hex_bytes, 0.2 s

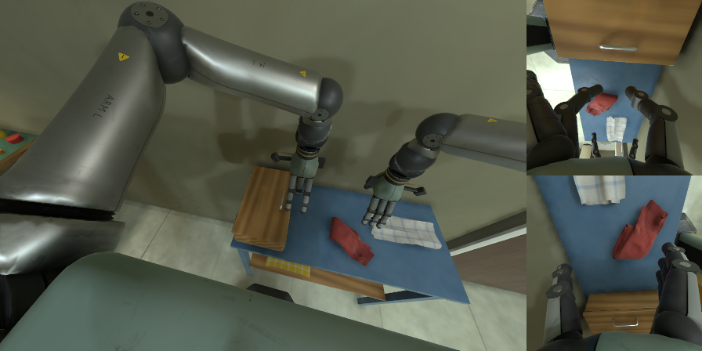R 373 541 303, 0 100 0, -24 0 -97, 126, tips 0 -76 145, 23 75 147, 0 74 147, -23 74 147. L 119 480 341, 0 100 0, 23 0 97, 32, tips 0 25 145, 23 -103 129, 0 -25 146, -23 -102 129. Base. Camera 728, 0 79 62, 100 0 0

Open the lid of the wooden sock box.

7F57FE803800800800000800800800800800800800800800800800800808803801800800800BFD8008008008008008008008008008008008007FE9897FE
